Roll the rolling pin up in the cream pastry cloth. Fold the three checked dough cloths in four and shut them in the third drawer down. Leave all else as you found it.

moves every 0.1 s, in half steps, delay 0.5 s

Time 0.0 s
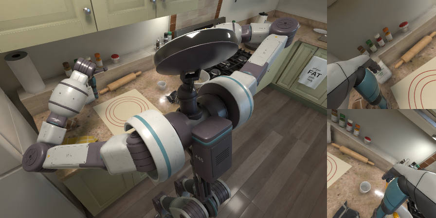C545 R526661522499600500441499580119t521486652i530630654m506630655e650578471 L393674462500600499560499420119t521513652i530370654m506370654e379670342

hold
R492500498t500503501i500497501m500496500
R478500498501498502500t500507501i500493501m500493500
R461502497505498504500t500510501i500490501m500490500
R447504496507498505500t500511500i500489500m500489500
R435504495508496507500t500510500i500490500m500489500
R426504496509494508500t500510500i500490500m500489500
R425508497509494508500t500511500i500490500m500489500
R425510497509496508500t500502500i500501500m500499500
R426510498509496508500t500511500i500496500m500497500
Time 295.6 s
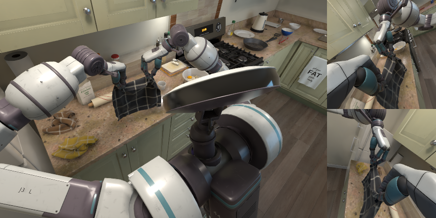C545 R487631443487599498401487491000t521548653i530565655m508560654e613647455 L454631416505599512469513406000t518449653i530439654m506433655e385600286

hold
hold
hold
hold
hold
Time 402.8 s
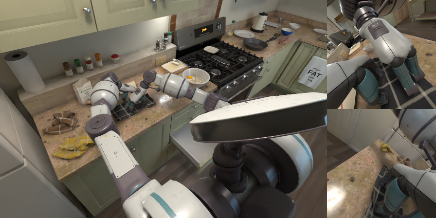C545 R459714466493600506420498440053t521521653i530594655m506595655e583672439 L446716483499600500420499440052t521479653i530406655m506406654e441647362

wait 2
L498510501499500498500
Li499498499
Rt501500500i500503500
Lt501500500i500500499m499498500
Rt501500499 Li501501500
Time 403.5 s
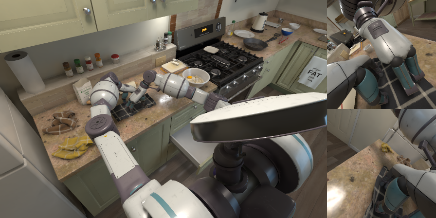C545 R459714466494600506420499440053t521521654i530595655m506595655e583672439 L446716483499600500420499440053t521479653i530405655m506406655e440647362

hold
hold
Rt501499500 L498510501m500499500
Ri500502501
Lm501499500
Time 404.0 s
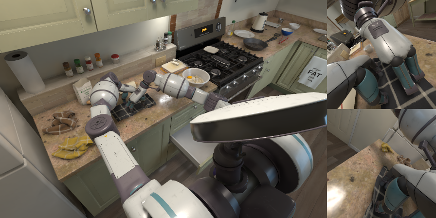C545 R459714466494600506420499440053t521521654i530596655m506595655e583672439 L446716483499600500420500440053t521479653i530404654m505405654e440647362

Rt500503500i500498500m500496500 Lt500497500i500502500m501503500
R499512503t500504500i500494500m500495500 Lt500495500i500504500m500505500
Rt500504500m500495500
Rt500504500m500495500 Li500504500m500504500
R502512503i500494500m500495500 Lt500496500i500504500m500504500
Rt500503500i500494500m500495500 L499512503m500504500
Rt500504500i500494500m500495500 Lt500496500i500503500m500504500
Ri500493500m500495500 Lt500495500i500503500m500504500
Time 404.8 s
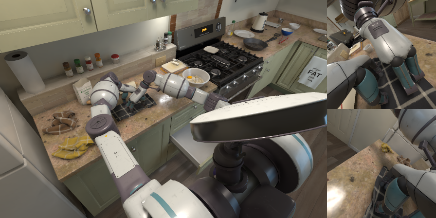C545 R459714466493600506420498440049t521523653i530593655m506591655e583672439 L446716483499600500420499440049t521477653i530408654m506408654e441647362

Rt500504500i500493500m500495500 L498510501i500503500m500504500
R500514504t500504500i500493500m500495500 Lt501494500i500503500m500504500
Rt500504500i500493499m500495500 Lt501494500i500503500m500504500
Rt500504500i500496499m500495500 L499512503i500503501m500504501
R503512505t500504500i500499500m500495500 Lt501494500i500503501m500504501
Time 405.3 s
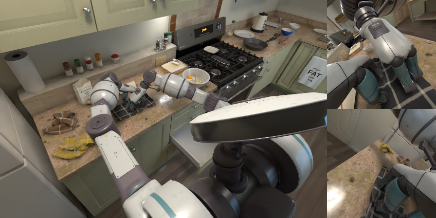C545 R459714466493600506420498440038t521527653i530587655m506584655e583673439 L446716483499600499420499440042t521476653i530413654m506413654e441647363

Rt500505500m500495500 Lt501494500i500504500m500505500
Rt501505500m500495500 Lt501494500i500506500m500506500
Rt500505500m500494500 L498512501t500494500i500506500m500506500
Rt500505500m500494500 L498510501t500494500i500505500m500506500
R500514504t500505500m500494500 Lt500493500i500506500m500506500
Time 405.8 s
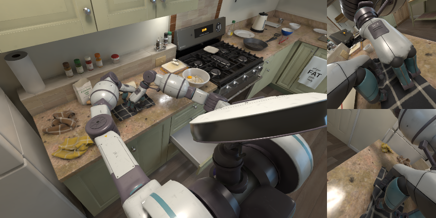C545 R459714466493600506420498440025t521532653i529579654m506576655e583673439 L446716483499600499420499440032t521471654i530417655m506419655e441647363

Rt500505500m500494499 Lt501493500i500506500m500506500
R502512503t500505500m500493499 L499512503t500493500i500506500m500506500
Rt500505500m500493499 Lt501493499i500506499m500506499
Rt500506500 Lt500497499i500507499m500507499
Rt500507500m500498499 Lm500506499
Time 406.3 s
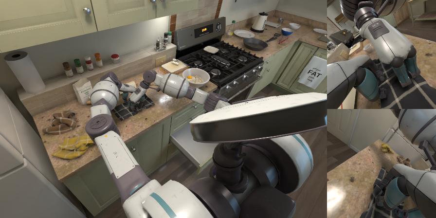C545 R459714466493600506420498440015t521539653i529579655m506569655e583673439 L446716483499600499420499440018t521465654i530425655m506427655e441647362

Rt501509497i501495499m500495497 Li500505500
Rt502522492i500486496m501489495 Li500505500
R499514503t504533486i500478493m502484493 L497510502t500498500i500503500
Rt504532485i500480492m502485492 Lt501485496i499509496m501505498
Lt503472491i499517492m501509496
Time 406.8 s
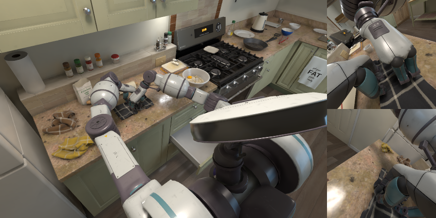C545 R459713466493600506420498440009t521542654i529579655m506565656e583672439 L446716483499600500420499440003t521458653i530433655m506436655e441647363

Ri499484493 Lt504463484i498523488m501512493
Lt504465485
Li496523489
hold
R503514501 L497510502i497524489m503510495
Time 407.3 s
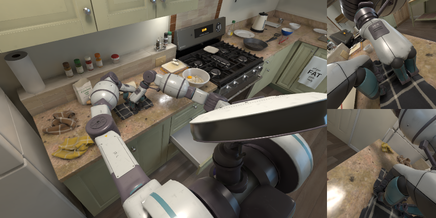C545 R459714466493600506420498440000t523548653i530571653m509564656e583672439 L446716483499600500420499440001t521458653i530436655m506439654e441647363

hold
L497512502t503466486
Li497525488
hold
L497510502t504465485
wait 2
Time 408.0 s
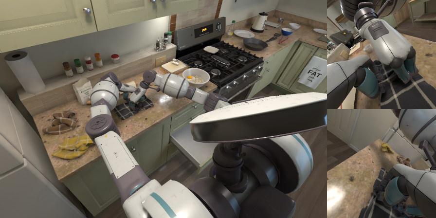C545 R459714467493600507420499440000t525549652i530571653m511564656e583672439 L446716483500600500420500440000t522455653i531436655m504440654e441647362

hold
hold
hold
hold
R503512501
hold
R503514501
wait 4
L497512502
hold
hold
R503508501 L497506502
R503502501 L496500500
R503492501 L494490501
R503482501 L497478502502502499500
R502474499 L497470502
R503470498 L497468499
R503470498499500498500 L496468500
R502470499 L496468500
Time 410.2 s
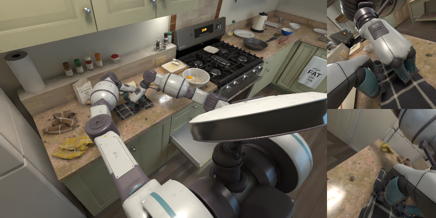C545 R459713467493600507420499440000t525549652i530571653m511564656e583672439 L446715483500600499420499440000t523455653i532436655m504441654e440647362

R502472499 L494468501
R502472499501502497500 L494468501
R502472499 L496468500
R502474496 L496472500
R503482498499500498500 L496480500
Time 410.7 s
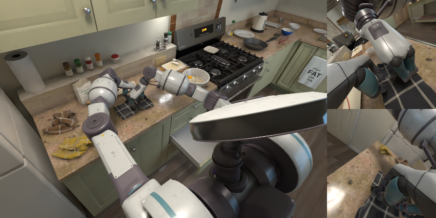C545 R459705467494600506420499440000t525549652i530571653m511564656e583669441 L446707483500600500420500440000t523455653i532435655m504441654e438643361

R502488499 L494486501
R502494499 L494492501m503510494
hold
hold
hold
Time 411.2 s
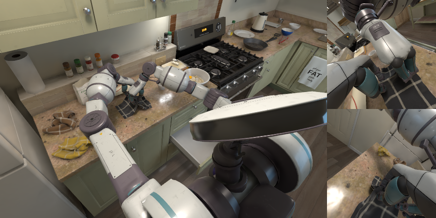C545 R459698467495600507420500440000t525549652i530571653m511564656e582666442 L446700483500600500420500440000t523455653i532435655m504441654e437640361

R502494499 L496492500
R502488499 L496484500e496484500
R502476499 L496474500
R503470498 L497468499
R503462498e502478508 L497460499
R503460501 L497456499
R503456501 L497454499
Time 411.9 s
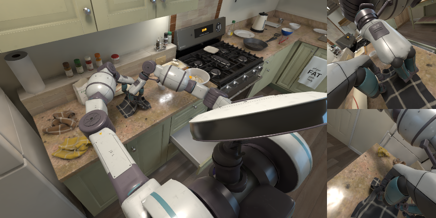C545 R459697467495600507420500440000t525549652i530571653m511564656e582665442 L446698483500600500420500440000t523455653i532435655m504441654e437639361

R502458499 L497456499
R502458499 L497456499
R500456500 L497454499
R499458498 L497454499
R501458497 L499456498e499470503
